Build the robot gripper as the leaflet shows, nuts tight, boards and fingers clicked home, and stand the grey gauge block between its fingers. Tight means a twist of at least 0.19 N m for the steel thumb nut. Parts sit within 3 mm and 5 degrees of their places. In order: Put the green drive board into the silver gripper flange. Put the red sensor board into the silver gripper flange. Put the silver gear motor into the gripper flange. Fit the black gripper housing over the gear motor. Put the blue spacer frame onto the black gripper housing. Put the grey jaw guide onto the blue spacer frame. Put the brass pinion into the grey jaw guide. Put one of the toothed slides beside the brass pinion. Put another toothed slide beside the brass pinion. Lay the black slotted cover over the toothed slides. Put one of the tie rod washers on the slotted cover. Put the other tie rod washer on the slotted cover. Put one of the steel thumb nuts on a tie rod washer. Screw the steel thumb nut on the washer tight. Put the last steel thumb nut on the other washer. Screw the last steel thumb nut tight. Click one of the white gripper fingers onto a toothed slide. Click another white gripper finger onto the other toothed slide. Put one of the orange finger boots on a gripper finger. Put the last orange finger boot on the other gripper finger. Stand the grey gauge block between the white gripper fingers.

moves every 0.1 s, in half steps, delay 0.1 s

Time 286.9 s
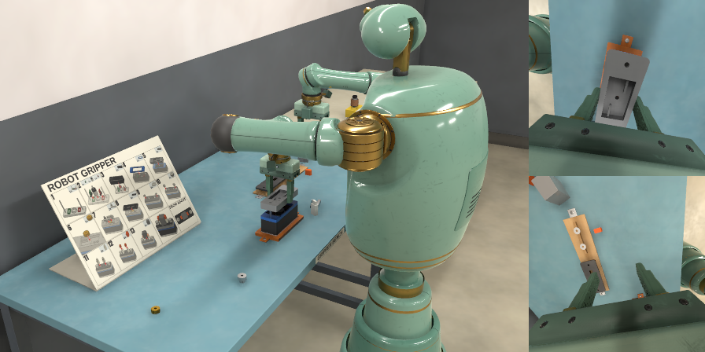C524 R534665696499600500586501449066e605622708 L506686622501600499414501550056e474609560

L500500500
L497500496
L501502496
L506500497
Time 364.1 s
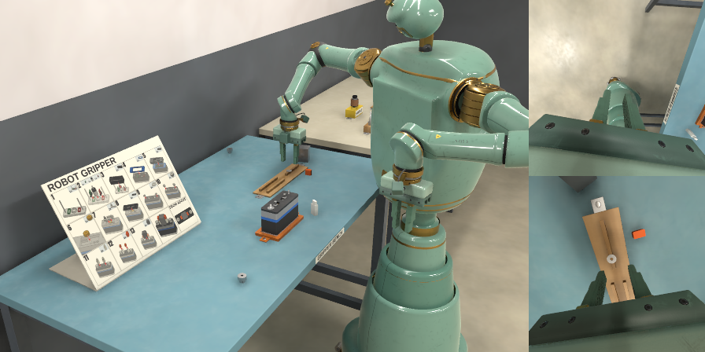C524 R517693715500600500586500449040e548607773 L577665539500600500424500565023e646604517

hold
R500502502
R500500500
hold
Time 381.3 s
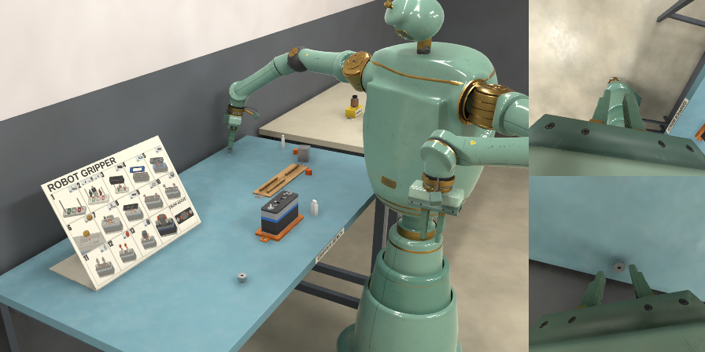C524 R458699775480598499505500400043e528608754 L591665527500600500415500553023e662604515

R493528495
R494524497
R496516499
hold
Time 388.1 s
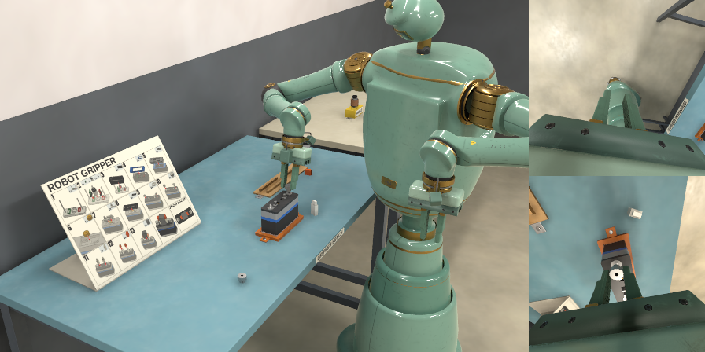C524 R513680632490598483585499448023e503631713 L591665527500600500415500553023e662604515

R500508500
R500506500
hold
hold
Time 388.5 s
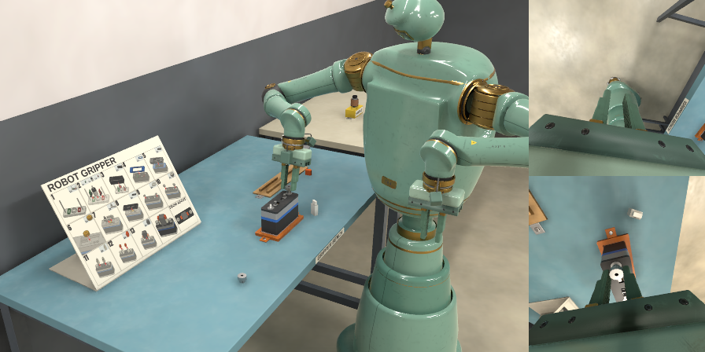C524 R513681632490598483585499448023e504632713 L591665527500600500415500553023e662604515

R500500500
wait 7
R500500500500500500510
R500500500500500500509
hold
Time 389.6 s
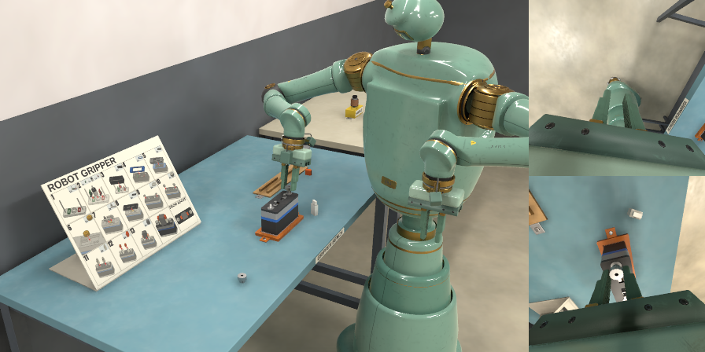C524 R513681632490598483585499448025e504631713 L591665527500600500415500553023e662604515

hold
hold
R502502500502500498500
R500504502506500497500
R500500502513500494500
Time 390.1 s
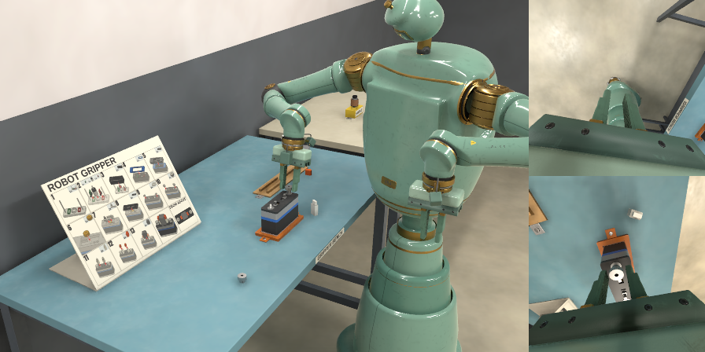C524 R513682632491598484585499448032e504632713 L591665527500600500415500553023e662604515

R502496502517500490500
R502496502517500490500
R502496502515500492500
R502496502511500495500
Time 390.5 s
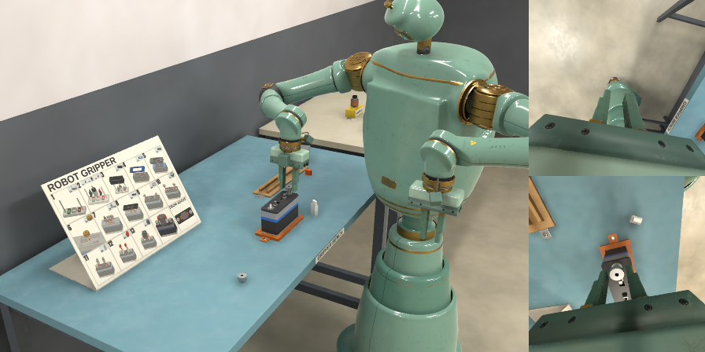C524 R513681633498600496585500448032e501630707 L591665527500600500415500553023e662604515

R500498500506500497500
hold
hold
R502498502500500500482
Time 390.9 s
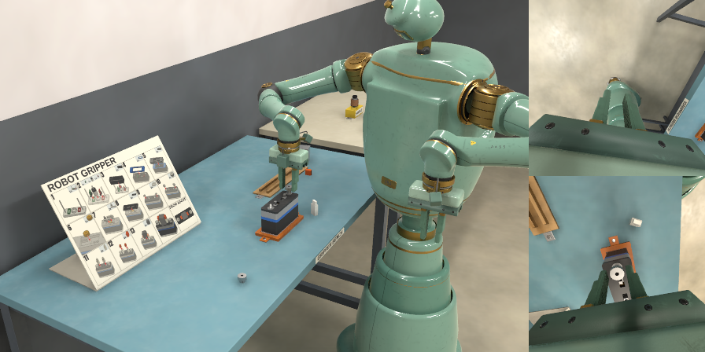C524 R513681633500600500585500448032e500628704 L591665527500600500415500553023e662604515

hold
hold
R500500500
hold
hold
R500502500
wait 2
R500504500500540500500
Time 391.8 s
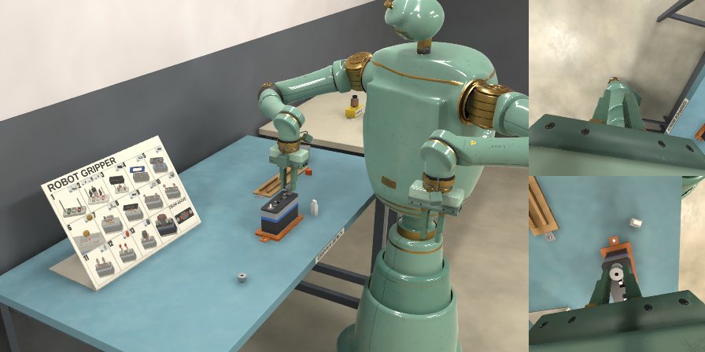C524 R513681633500600500585500448023e500628704 L591665527500600500415500553023e662604515

R500504500500580500500
R500504500498594502500
R500504500498596502500
R500504500498596500500
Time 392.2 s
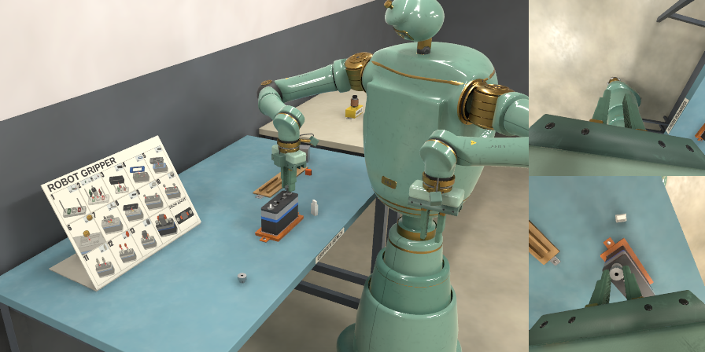C524 R513681633500600500553500415023e500626704 L591665527500600500415500553023e662604515

R500504500498596500500e498494500
R500504500498596500500
R500504498498590502510
R500504498500554502508
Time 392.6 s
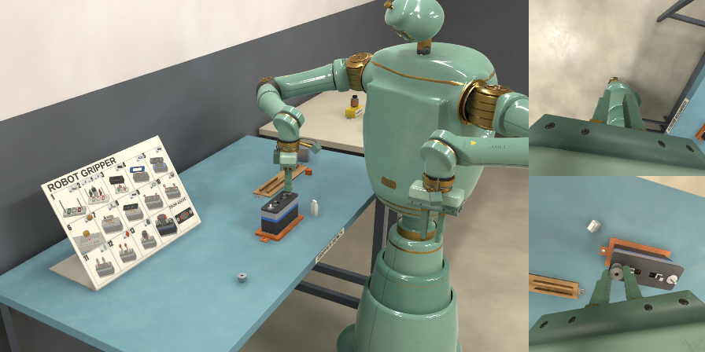C524 R513681633500600500484500401023e499623704 L591665527500600500415500553023e662604515

R500502498500508500500
R500498500498456500500
R502498502500416500500
R502498502500400500500e506518503
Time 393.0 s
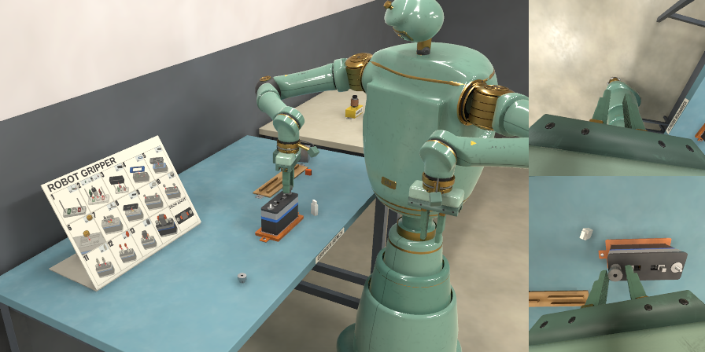C524 R513682633500600500475500403031e499623704 L591665527500600500415500553023e662604515

R500500500500398498500
R500500500502398498500
R500500500502396500500
R502498500500398500500
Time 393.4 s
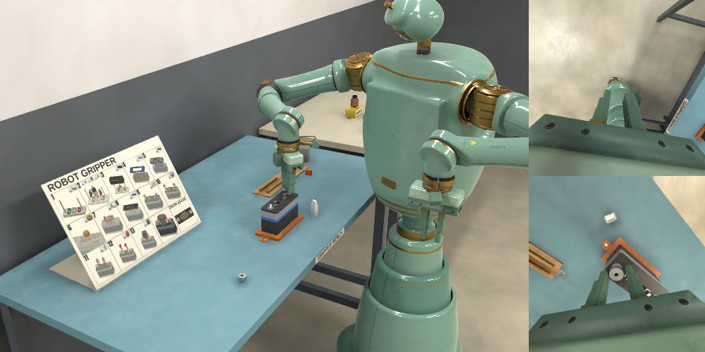C524 R513682633500600500549500413031e500626704 L591665527500600500415500553023e662604515

R502498500500398498500e508520501
R500500500502396498500
R500500500502398500500
R500500500500400500500
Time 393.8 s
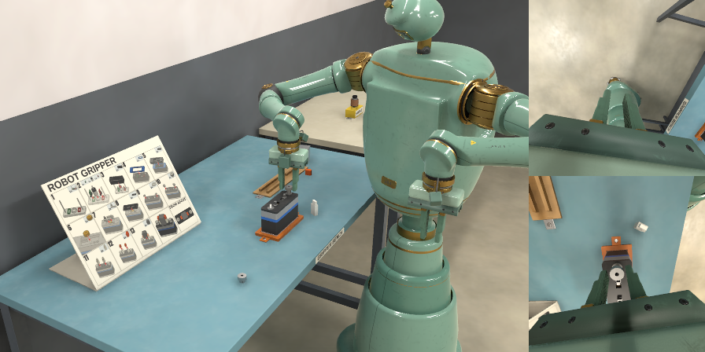C524 R513681633500600500596500473031e501630704 L591665527500600500415500553023e662604515

R502498500500398500500
R502500502500398500500e508522499
R500498500500398500500
R500500500502398500500
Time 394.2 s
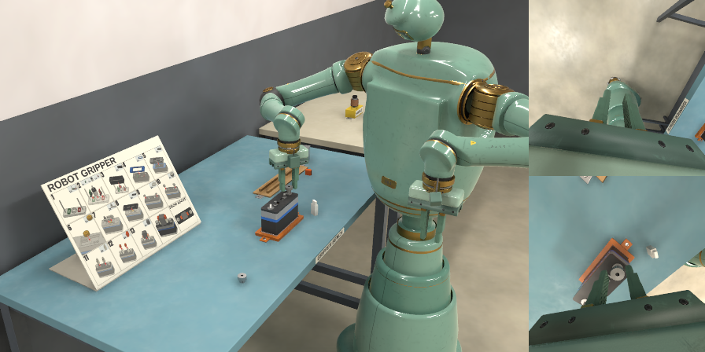C524 R513681633500600500588500547031e502633705 L591665527500600500415500553023e662604515

R500498500502398500500
R502498500500398498500e510524499
R502500500500398498500
R500500500500398500500
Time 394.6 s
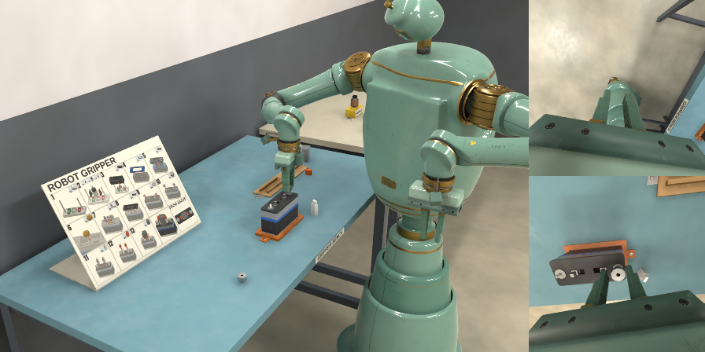C524 R513681633500600500530500595031e504637704 L591665527500600500415500553023e662604515

R500498500500398500500
R502500502502398500500e511522495
R502500500502398500500
R500498500500398500500
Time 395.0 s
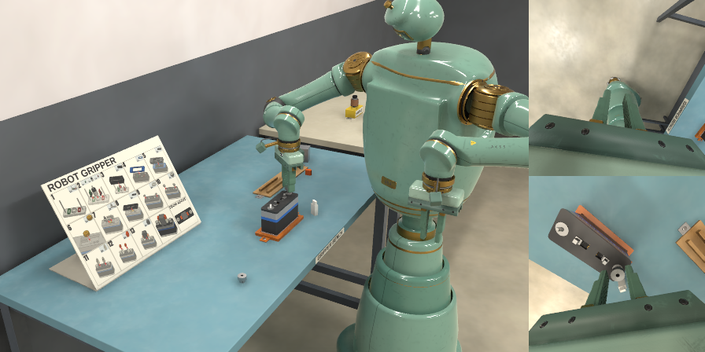C524 R513681633500600500454500589031e506641703 L591665527500600500415500553023e662604515

R500498500500398498500e515524496
R500500500500400498500
R500500500500406500500e504510497
R502500502500442500500
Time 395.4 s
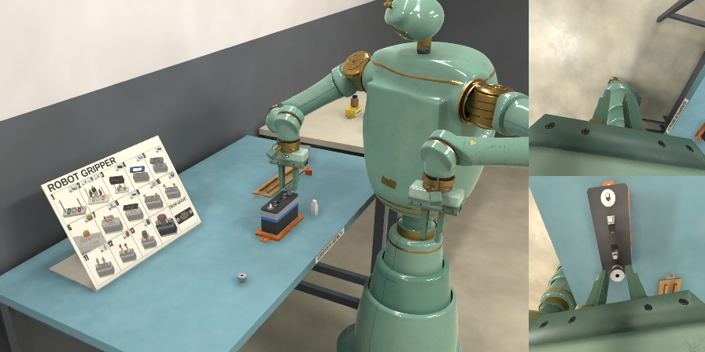C524 R513681633500600500405500532031e509646702 L591665527500600500415500553023e662604515

R500498502500478500500
R500498500
hold
R500500500500502500483
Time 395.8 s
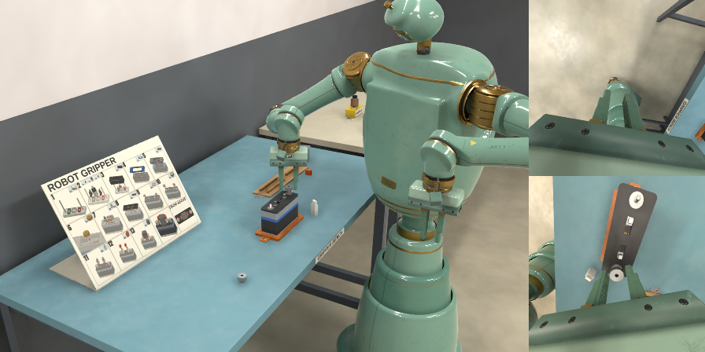C524 R513681633500600500400500505031e508647702 L591665527500600500415500553023e662604515

R500500500500504500500
R500500502500514500500
R500500502500548502500
R500500502500582502500
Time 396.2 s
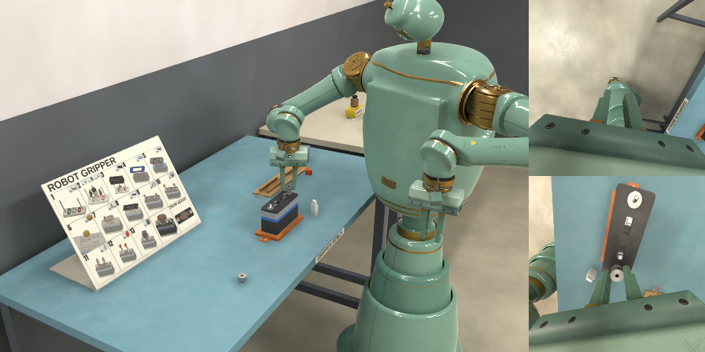C524 R513681633500600500401500510023e508646703 L591665527500600500415500553023e662604515

R500500502500598500500
R502500500500602502500e490480503
R502500500500602502500
R502500500500600500500
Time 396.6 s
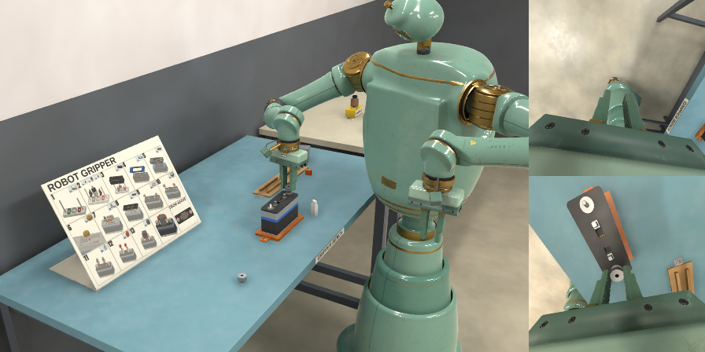C524 R513681633500600500430500571023e506641704 L591665527500600500415500553023e662604515

R502500500500602500500
R502500500500600502500e494484503
R502500500500602502500
R500500500500600500500
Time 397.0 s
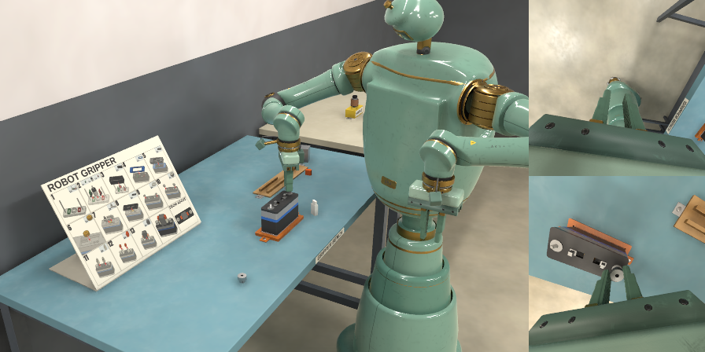C524 R513681633500600500498500600023e504637704 L590665527500600500415500553023e662604515

R500500498498602500500
R500500498498600502500
R500500498500600502500e494490499
R501500496498602502500
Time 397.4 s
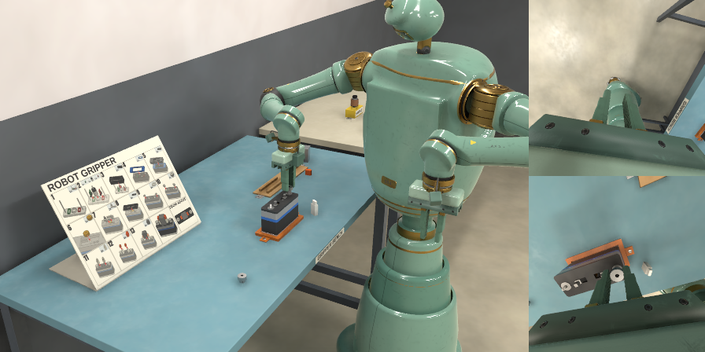C524 R513681633500600500568500573023e502632705 L591665527500600500415500553023e662604515

R501500496498600502500
R499500496498602502500
R499500496498602502500
R499500496498600502500
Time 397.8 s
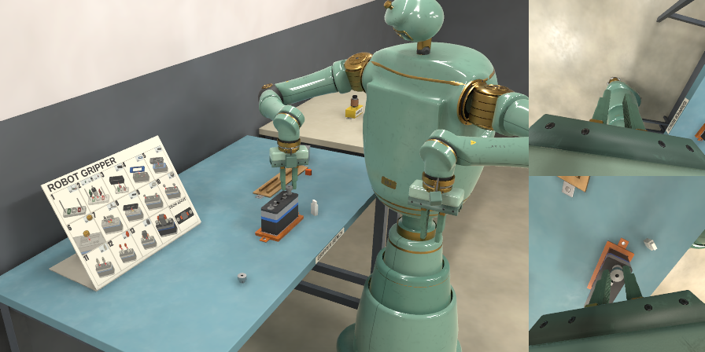C524 R513681633500600500600500505023e501629705 L591665527500600500415500553023e662604515

R498500498498602504500
R496500498499602504500e498492500
R496500498500602502500
R496500498500600502500
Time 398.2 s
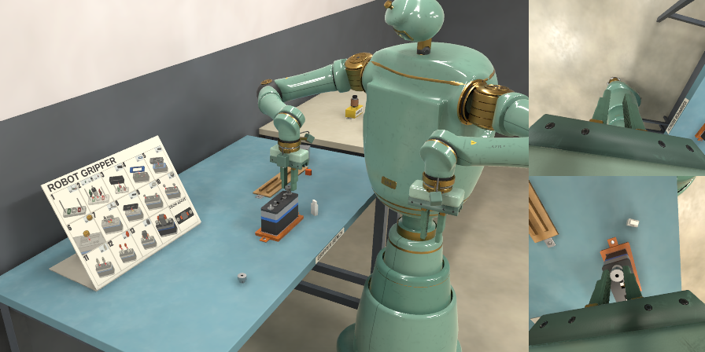C524 R514681633501600500576500435023e500626705 L591665527500600500415500553023e662604515

R494500497499600504500
R494500499499602504500
R494500499499602504500
R494500499500594502510
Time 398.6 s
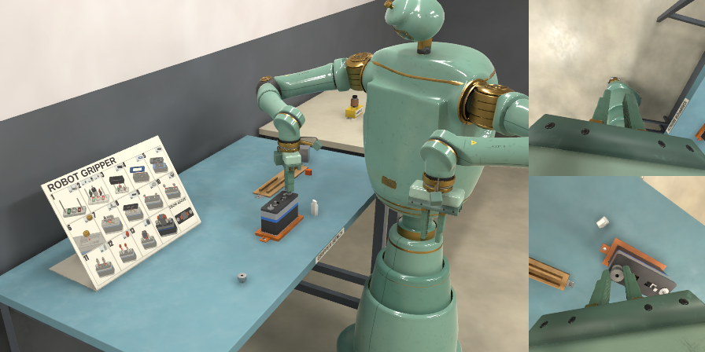C524 R514681633501600500510500400023e499622704 L591665527500600500415500553023e662604515

R496500499500556502507
R496500499500508502500
R500500500500454502500
R500500502500416500500e504516502
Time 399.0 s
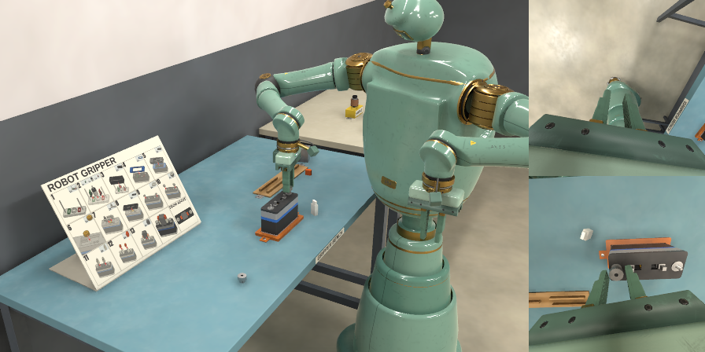C524 R513681633500600500468500405030e498621704 L590665527500600500415500553023e662604515

R500498500500400500500
R500500500500398500500
R502500500502398500500
R502500500502398500500e506520499
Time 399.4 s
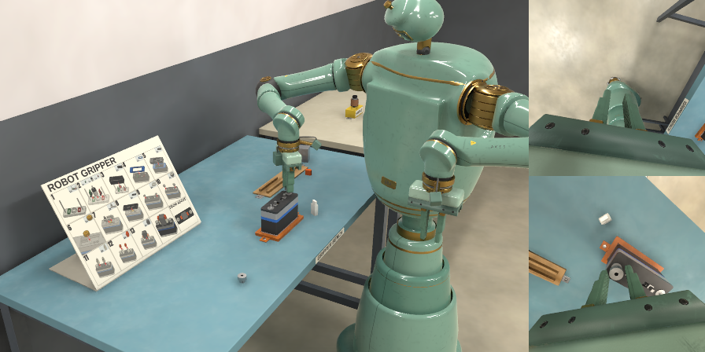C524 R513681633500600500536500407030e499624704 L591665527500600500415500553023e662604515

R500498500500396498500
R500500502502396498500
R500500502502398500500
R502500500500398500500
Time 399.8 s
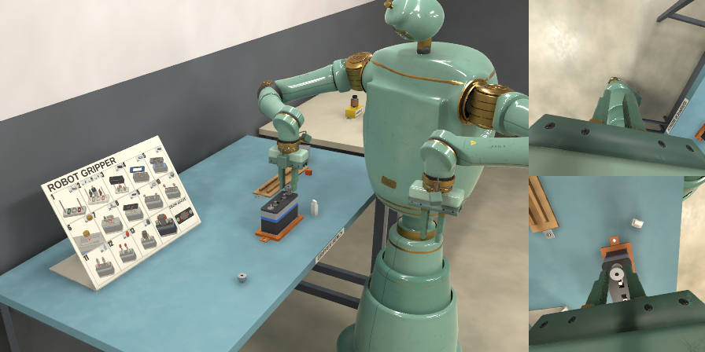C524 R513681633500600500591500459030e500627705 L591665527500600500415500553023e662604515

R502500500500400500500e506520501
R500500500502398500500
R500500500502396498500
R500498500500398498500
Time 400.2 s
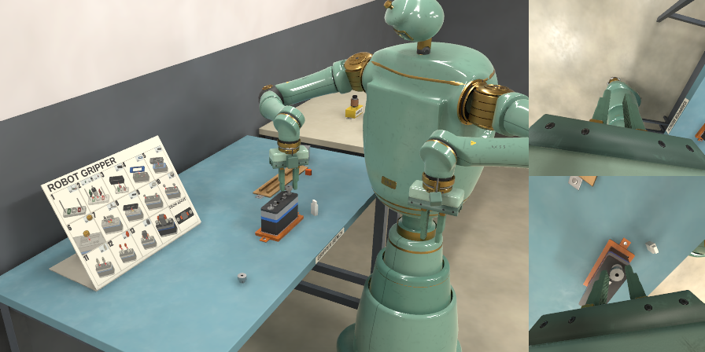C524 R513681633500600500594500535030e501631704 L591665527500600500415500553023e662604515

R502500500500398500500e508522501
R502500500500398500500
R502500500500396500500
R500498500500398500500
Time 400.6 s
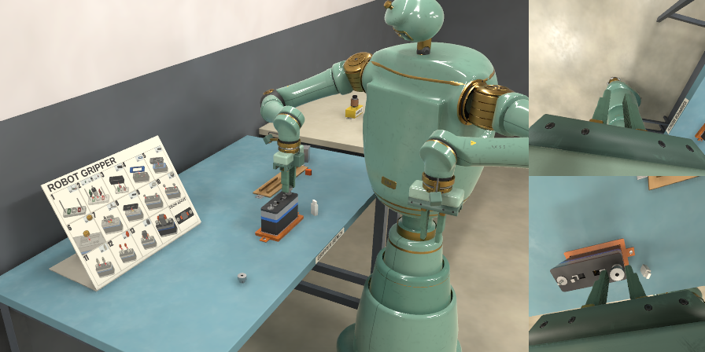C524 R513681633500600500542500591030e503635704 L591665527500600500415500553023e662604515

R500498500502396500500e510522497
R500500500502398500500
R500500500500400500500
R502500502500398498500
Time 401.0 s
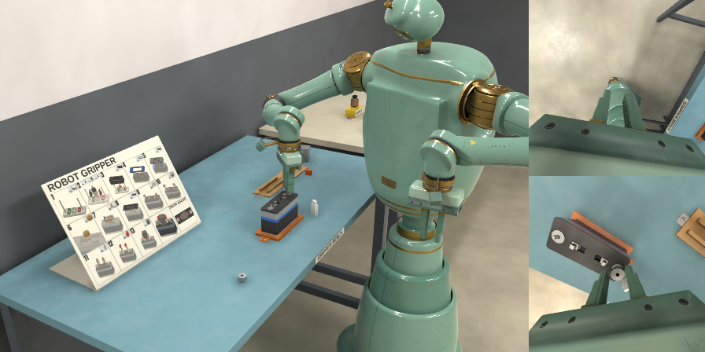C524 R513681633500600500467500594030e505639704 L591665527500600500415500553023e662604515

R502500500502396498500e511524495
R500500500502398500500
R500500500500398500500
R502498500500404498500e513524496
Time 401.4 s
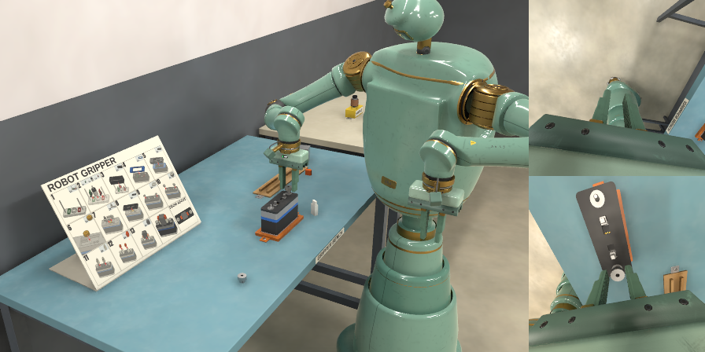C524 R513681633500600500410500544030e507643703 L591665527500600500415500553023e662604515

R502498500500440500500
R500500500500480500500
hold
hold
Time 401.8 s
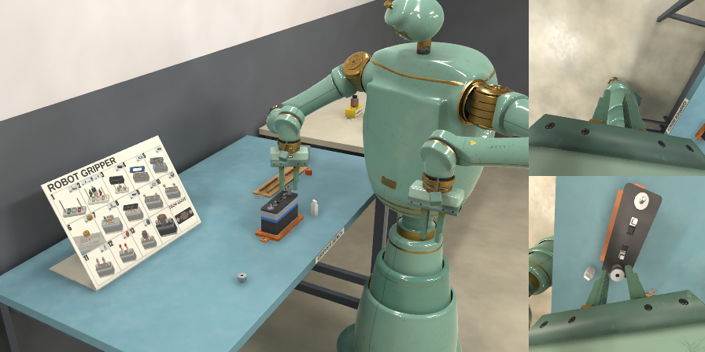C524 R513681633500600500400500499030e509647702 L591665527500600500415500553023e662604515

R500500500500504500483
R500500500500514502500
R500498500500548502500
R500498502500584502500
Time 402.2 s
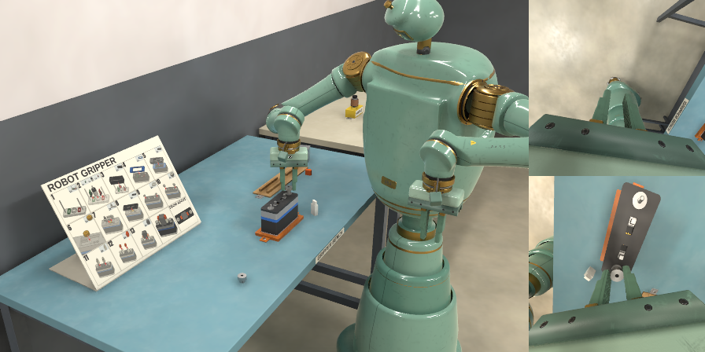C524 R513681633500600500400500503023e508646702 L591665527500600500415500553023e662604515

R500500502498600502500
R502500502500602502500e491482505
R502500500500604502500
R502500500500604500500
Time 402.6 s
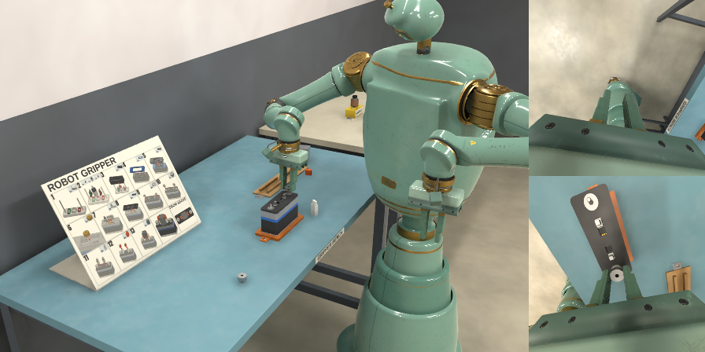C524 R513681633500600500425500566023e506642704 L591665527500600500415500553023e662604515

R502500500500602500500
R502500500500602500500
R500500500500602502500e494486501
R500500500500604502500
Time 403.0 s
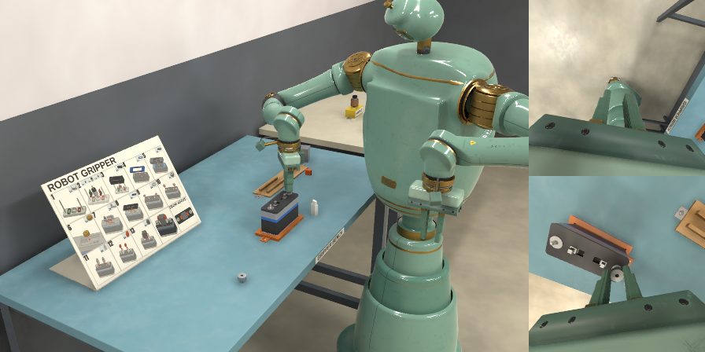C524 R513681633500600500493500600023e504636704 L591665527500600500415500553023e662604515

R500500500500602502500
R500500498498602502500
R500500498498602502500
R500500498498604502500e496488501
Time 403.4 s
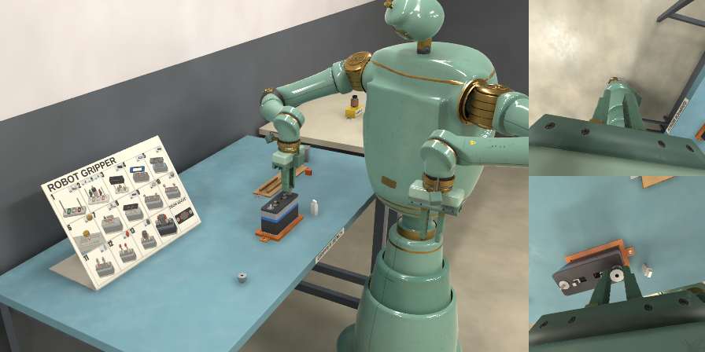C524 R513681633500600501565500576023e502632704 L591665527500600500415500553023e662604515

R500500498498602502500
R498500498498604502500
R498500498498602502500
R498500498498602502500
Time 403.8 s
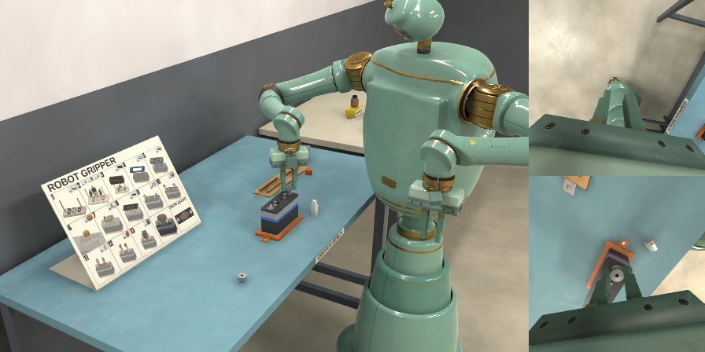C524 R513681633500600500600500507022e501629705 L591665527500600500415500553023e662604515

R498500498500602502500
R496500498499604504500e496492498
R496500498499602504500
R496500499499602504500
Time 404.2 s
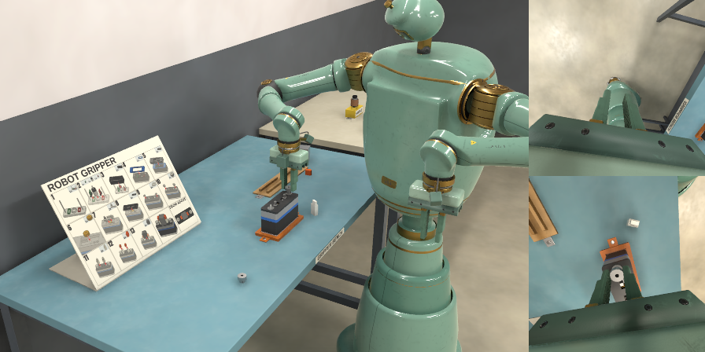C524 R514681633501600500576500435023e500626704 L591665527500600500415500553023e662604515

R496500499500602502500
R496500499500604502500
R496500499500604502500
R496500499500594502510
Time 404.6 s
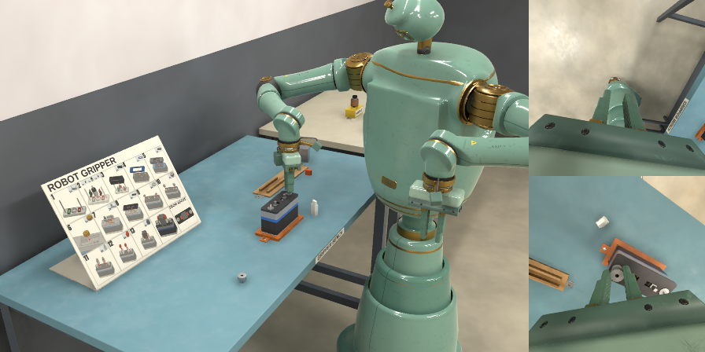C524 R514682633501600500509500400022e499623704 L591665527500600500415500553023e662604515

R496500499500554502508
R496500501500508502500
R500500502500456502500
R502498500502416500500e504518501
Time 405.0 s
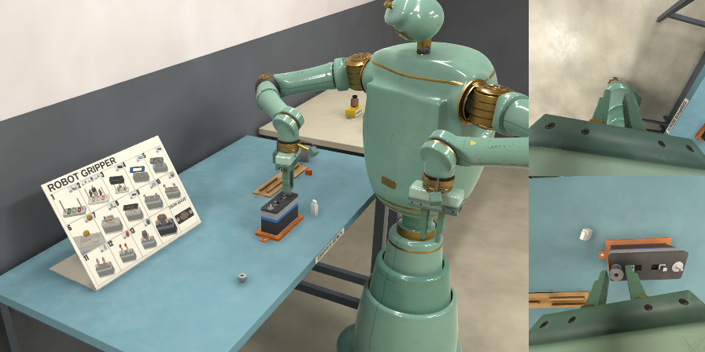C524 R513682633500600500468500405030e498621704 L590665527500600500415500553023e662604515

R500498500502400500500
R500500500500396500500
R500500500500398500500
R500500500502398500500
